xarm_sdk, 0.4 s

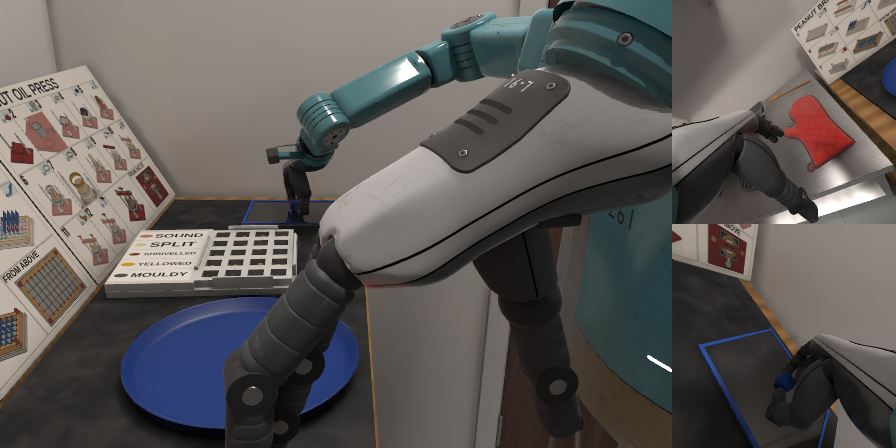R 364 -635 16, 1 -6 -100, 12 -99 6, 11, tips 17 27 106, 18 63 108, 6 43 74. L 446 244 237, 0 0 -100, -100 0 0, 96, tips 15 12 123, 21 -106 124, 4 -106 125. Base. Camera 517 422 391, -20 -92 -35, -98 21 0
right.set_servo_cartesian([364.0, -635.3, 16.3, 176.7, -0.1, 7.1])
right.set_gripper_position(97)
right.move_thumb(17.0, 27.2, 106.4)
right.move_index(17.6, 62.9, 108.5)
right.move_middle(6.4, 43.3, 74.1)
left.set_servo_cartesian([446.0, 243.7, 236.8, -180.0, -0.1, -90.0])
left.set_gripper_position(850)
left.move_thumb(15.2, 12.0, 123.1)
left.move_index(21.2, -105.7, 124.2)
left.move_middle(4.1, -106.2, 125.3)
base.move(0.0, 0.0, 0.0)

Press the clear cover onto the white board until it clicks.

right.set_servo_cartesian([363.9, -635.3, 20.1, 176.7, -0.1, 7.1])
right.set_gripper_position(0)
right.move_thumb(17.9, 35.2, 103.3)
right.move_index(19.7, 55.3, 104.2)
right.move_middle(6.4, 43.3, 69.9)
base.move(-0.2, -0.2, 0.0)
